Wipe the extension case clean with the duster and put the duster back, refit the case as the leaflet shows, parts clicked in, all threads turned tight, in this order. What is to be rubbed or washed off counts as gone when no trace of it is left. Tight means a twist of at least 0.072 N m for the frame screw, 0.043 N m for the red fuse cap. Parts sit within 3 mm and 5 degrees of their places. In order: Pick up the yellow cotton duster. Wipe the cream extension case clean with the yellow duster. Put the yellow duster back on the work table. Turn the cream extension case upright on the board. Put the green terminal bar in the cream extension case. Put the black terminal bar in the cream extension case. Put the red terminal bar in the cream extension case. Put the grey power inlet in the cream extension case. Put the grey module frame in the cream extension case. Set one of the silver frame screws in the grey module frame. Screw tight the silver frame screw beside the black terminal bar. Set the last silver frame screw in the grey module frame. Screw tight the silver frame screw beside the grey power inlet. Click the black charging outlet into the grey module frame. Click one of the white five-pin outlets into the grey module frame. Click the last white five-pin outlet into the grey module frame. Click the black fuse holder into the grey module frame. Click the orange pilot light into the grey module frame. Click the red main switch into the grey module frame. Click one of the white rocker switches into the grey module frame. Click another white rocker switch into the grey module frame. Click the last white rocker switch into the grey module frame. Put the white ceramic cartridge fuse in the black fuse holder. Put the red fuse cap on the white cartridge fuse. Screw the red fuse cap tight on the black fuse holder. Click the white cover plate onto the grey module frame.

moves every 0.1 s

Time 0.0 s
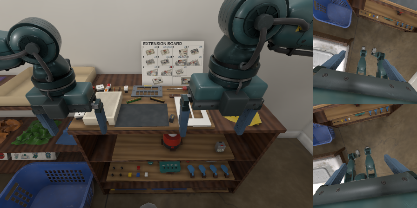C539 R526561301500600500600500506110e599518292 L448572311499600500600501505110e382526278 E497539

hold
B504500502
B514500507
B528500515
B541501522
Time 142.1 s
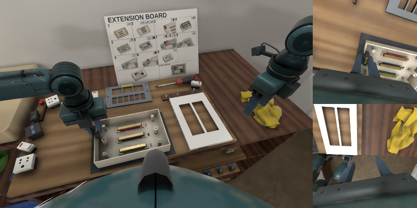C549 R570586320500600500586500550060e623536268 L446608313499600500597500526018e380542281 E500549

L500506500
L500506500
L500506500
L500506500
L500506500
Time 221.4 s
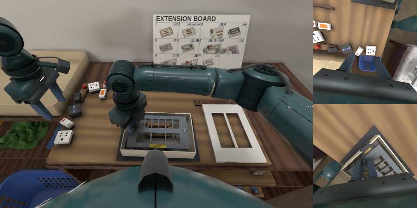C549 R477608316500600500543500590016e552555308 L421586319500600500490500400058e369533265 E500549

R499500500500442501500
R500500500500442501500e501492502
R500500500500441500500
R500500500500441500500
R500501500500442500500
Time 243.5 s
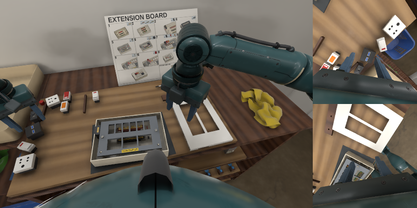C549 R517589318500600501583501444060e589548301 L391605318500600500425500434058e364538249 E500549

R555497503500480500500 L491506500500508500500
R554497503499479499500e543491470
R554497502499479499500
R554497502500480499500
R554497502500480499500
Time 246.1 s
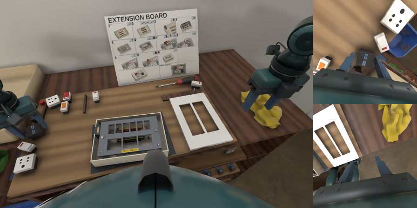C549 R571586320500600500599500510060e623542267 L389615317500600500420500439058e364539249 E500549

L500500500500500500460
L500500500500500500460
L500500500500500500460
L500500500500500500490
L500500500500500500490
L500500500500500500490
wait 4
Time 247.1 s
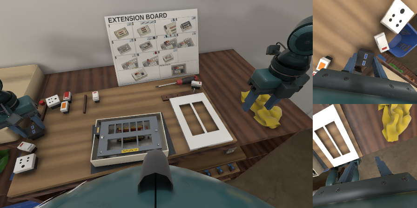C549 R571586320500600500599500510060e623542267 L389615317500600500420500439044e364539249 E500549

L500490500
L500479500
L502465500
L508459499500499500500
L526466497500493501500
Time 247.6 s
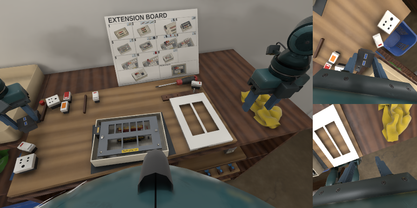C549 R571586320500600500599500510060e623542267 L391600317500600501422501438044e363537247 E500549

L544481494499486501500
L554493493499482500500e505497523
L557499492499481500500e508498528
L558501493500482500500e510498532
L558502492500482500500
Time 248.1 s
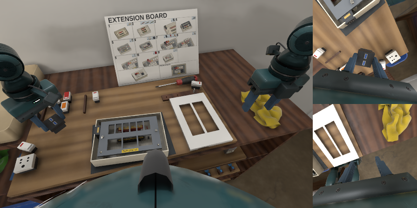C549 R571586320500600500599500510060e623542267 L420597314499600500444500417044e367536259 E500549

L558501492500482499500
L558501492500481499500
L557501493500481500500
L557501493500482500500
L558501493500482500500e536500544
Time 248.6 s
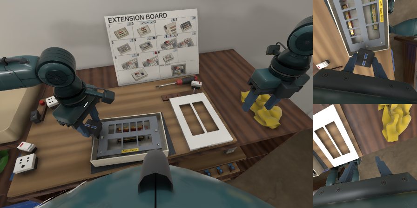C549 R571586320500600500599500510060e623542267 L450598310499600500474500403044e379538280 E500549

L558501492500481500500
L557500493500481500500
L557500493500482499500
L553501493500483499500
L547501494500485500500
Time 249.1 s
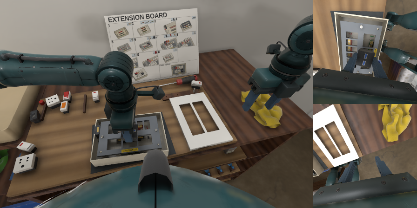C549 R571586320500600500599500510060e623542267 L479598306499600500506500400044e403539300 E500549

L535501496500488500500
L524500497500492499500
L512500498
hold
hold
hold
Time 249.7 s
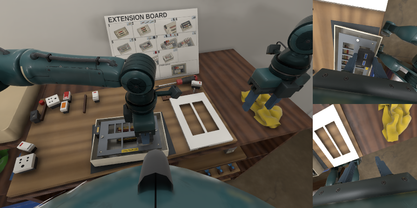C549 R571586320500600500599500511060e623542267 L488598305500600500515500401044e413540305 E500549

hold
L499501501
L498503502501500500500
L498505503
L499505502
L500505501
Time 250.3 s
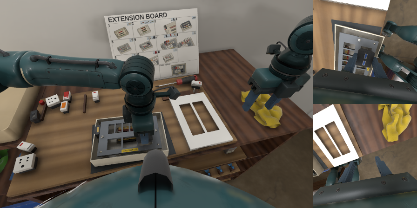C549 R571586320500600500599500510060e623542267 L487600306500600501515501401044e413541305 E500549

L500506500
L500506500
L500506500
L500506500
L500506500
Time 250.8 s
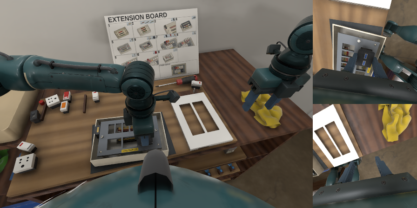C549 R571586320500600500599500510060e623542267 L487603306500600501515501401044e413543304 E500549

L500506500
L499506500
L499506500
L500506500
L500506500
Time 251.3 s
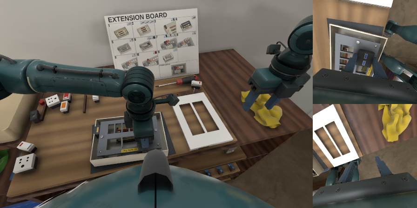C549 R571586320500600500599500510060e623542267 L487606306500600501515501401044e413545304 E500549

L500506500
L500505500
L500500500
hold
hold
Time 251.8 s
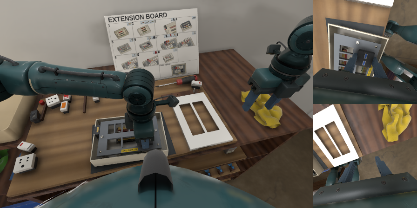C549 R571586320500600500599500510060e623542267 L487607306500600501515501401044e413545304 E500549

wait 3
L500503500501501500500
L500506500501501499500
L500508500
L500510500
L500511500
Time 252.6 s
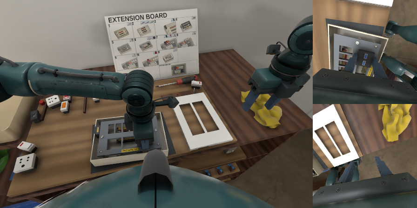C549 R571586320500600500599500510060e623542268 L487607306500600502514502401044e413546304 E500549

L500509500
L500504500
L500498500
L500497500
hold
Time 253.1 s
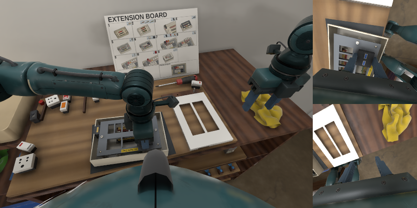C549 R571586320500600500599500510060e623542267 L487607306501600501514501401044e412546304 E500549

hold
hold
hold
L500500501
L500501501500500501510
L500501500500500501507
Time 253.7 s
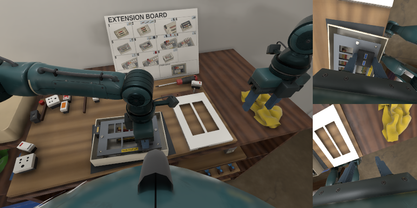C549 R571586320500600500599500510060e623542267 L487607306500600501514501401048e412546304 E500549

hold
hold
L499499500
L499492500
L497483502500501500503
L486479507500504500500
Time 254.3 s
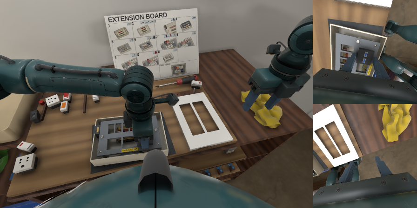C549 R571586320500600500599500510060e623542267 L487604307500600502514502401051e412544304 E500549

L472482513500509500500
L460489519500513500500
L454496523500515500500
L451499525500516500500
L450500525500516500500e467493476
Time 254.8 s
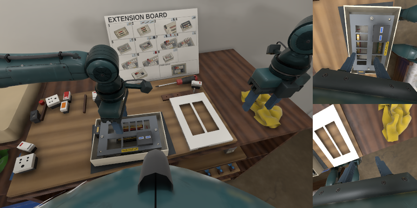C549 R571586320500600500599500510060e623542267 L467599316501600501492501400054e394540295 E500549

L450500524500516501500
L451500524500516501500
L451500524500517500500
L451500525500517500500
L450500525500516500500
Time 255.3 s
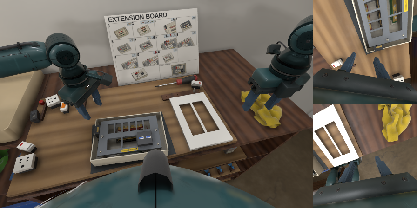C549 R571586320500600500599500510060e623542267 L440598329501600501463501407054e381538283 E500549

L451500524500516501500
L451500524500517501500
L451500525500517501500e493496491
L450500525500516500500e496496495
L450499525500516500500e498499497
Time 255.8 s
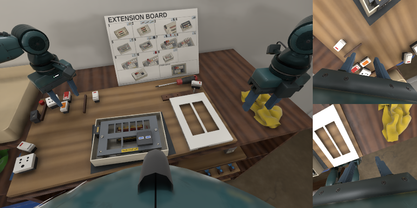C549 R571586320500600500599500510060e623542267 L414598341500600500438500422054e376537277 E500549

L451499525501517500500
L453501524501516501500
L459509521501514501500
L468516517500511501500
L481519510500507500500
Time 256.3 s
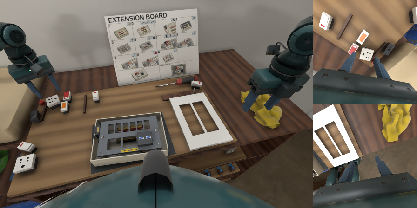C549 R571586320500600500599500511060e623542267 L391602352500600500420500440054e378540279 E500549

L493517504
L499510501
hold
hold
hold
hold
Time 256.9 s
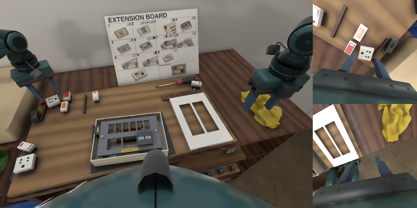C549 R571586320500600500599500510060e623542267 L390606353500600500419500442054e379542280 E500549

L500506499
L500511498e499500498
L500515497
L500515498
L500515498
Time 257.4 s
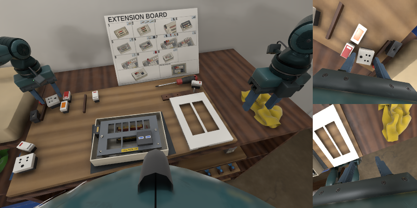C549 R571585320500600500599500510060e623542267 L389612352500600500419500442054e378542279 E500549

L500511500
L500506500
hold
hold
L500500500500500500460
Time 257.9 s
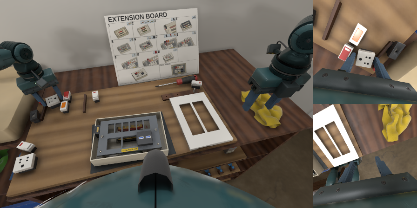C549 R571585320500600500599500510060e623541267 L389614352500600500418500442053e379543280 E500549

L500500500500500500460
L500500500500500500460
L500500500500500500490
L500500500500500500490
L500500500500500500490
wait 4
L500491500
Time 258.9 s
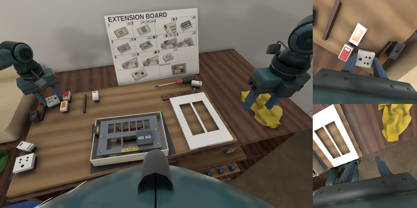C549 R571585320500600500599500510060e623541267 L390614352500600500418500442044e379543280 E500549

L500481500
L500468500
L503462498500499500500
L516466489500493500500
L530476479500487500500
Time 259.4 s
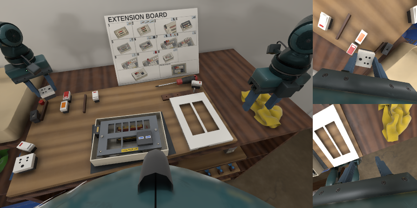C549 R571585320500600500599500510060e623541267 L394598349500600501423500437044e376538277 E500549

L539487473500483500500e492491490
L543496471499482500500
L545501470499481500500
L545502469499480500500
L545502469500480499500
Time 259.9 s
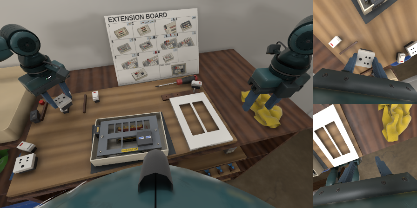C549 R571586320500600500599500510060e623542267 L416597334499600501448500415044e374537273 E500549

L545502470500481499500
L545502470499481499500
L545501470499481500500
L545501469499481500500e509499514
L545501469500481500500
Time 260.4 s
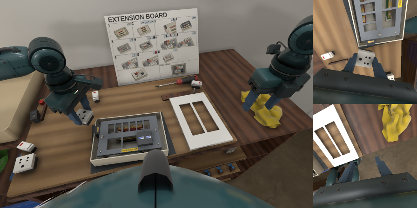C549 R571586320500600500599500510060e623542267 L440597319499600500479500402044e377538277 E500549

L545501470500480500500
L544501471500481499500
L540501473499482499500
L534501477499485500500
L525501483500489500500
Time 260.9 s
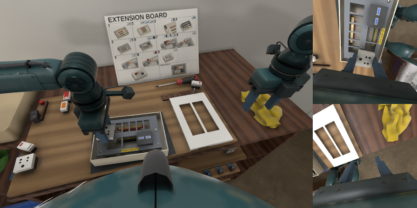C549 R571586320500600500599500510060e623542267 L461598305499600500510500400044e387539289 E500549

L517501489500492500500
L509500494
hold
hold
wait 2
L500501500
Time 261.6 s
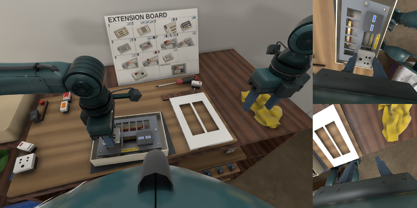C549 R571586320500600500599500511060e623542267 L464598303500600500515500401044e390540292 E500549

L499504499501500500500
L499506498
L499506499
L500505500
L500506500
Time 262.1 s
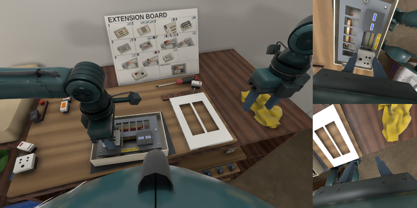C549 R571586320500600500599500510060e623542267 L464601303500600501515501401044e390541291 E500549

L500506500
L500506500
L500506500
L500506500e499499500
L500506500
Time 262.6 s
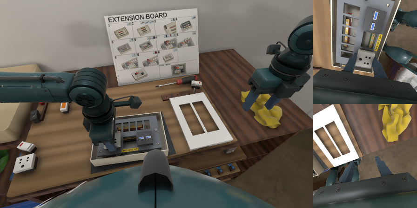C549 R571586320500600500599500510060e623542267 L463604303500600501515501401044e390543291 E500549

L500506500
L500506500
L500506500
L500506500
L500506500
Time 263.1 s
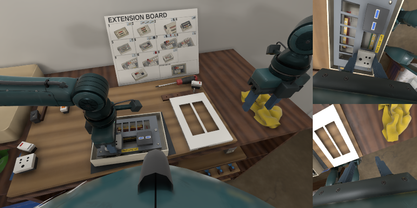C549 R571586320500600500599500510060e623542267 L463607303500600501515501401044e390544291 E500549

L501505500
L500500500
hold
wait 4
L500503500
L500506500
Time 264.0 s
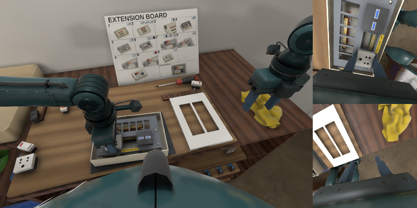C549 R571586320500600500599500510060e623542267 L463608303500600501515501401044e390544291 E500549

L500508500
L500510500
L500510500500500500500
L500509500
L500504500
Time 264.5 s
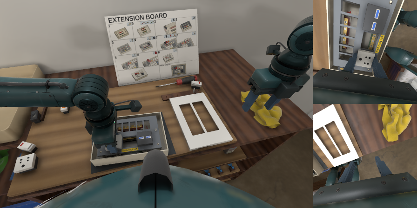C549 R571586320500600500599500510060e623542268 L463608303500600501515501401044e390544291 E500549

L500498500
L500497500
hold
hold
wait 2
L500500500
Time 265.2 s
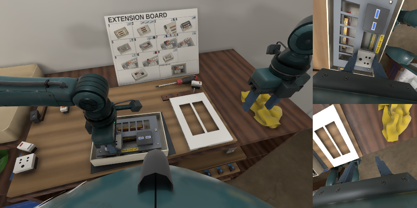C549 R571586320500600500599500510060e623542267 L463607303500600501515501401044e390544291 E500549

L500501500501500499510
L500501500501500499507
hold
hold
L500499500
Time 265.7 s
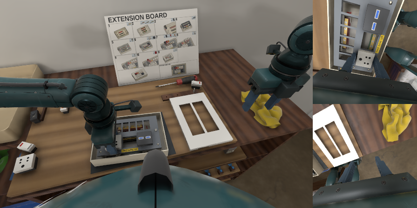C549 R571586320500600500599500510060e623542267 L463608303501600502515502401051e390544291 E500549

L500491500
L500481500
L500471500
L500466500
L500469500
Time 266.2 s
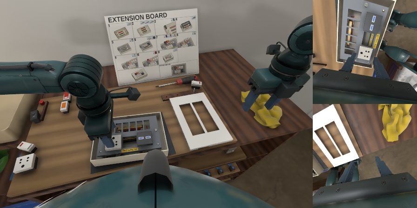C549 R571586320500600500599500510060e623542267 L464595303501600502515502401051e389539291 E500549

L499478500
L499489500499500501500
hold
hold
hold
B500500501
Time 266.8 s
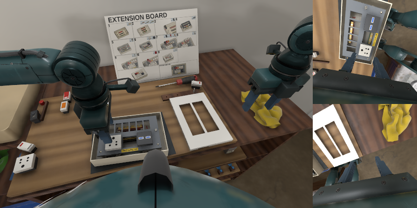C549 R571586320500600500599500510060e623542267 L463591303500600501515501401051e389537291 E500549

B500500510
B500500527
B500500546
B500500558
B500500562
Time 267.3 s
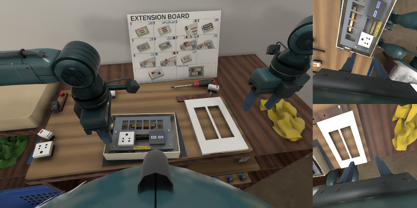C549 R571586320500600500599500511060e624542264 L463591303500600501515501401051e391537294 E500549

B500500558
B500500546
B500500527
hold
hold
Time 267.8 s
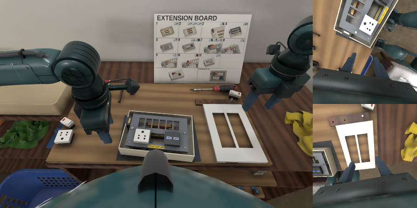C549 R571586320500600500599500510060e623542268 L463591303500600501515501401051e389537291 E500549

hold
hold
hold
L495501501500491500500
L490502502500482500500
L486503502500474500500
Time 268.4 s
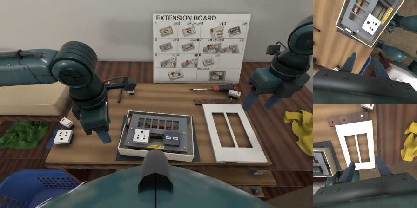C549 R571586320500600500599500511060e623542267 L461591303500600501527501404051e388537290 E500549

L484504503500471500500
L483504503500469500500
L483504503500469500500
L483504503500469500500
L483504503499469500500
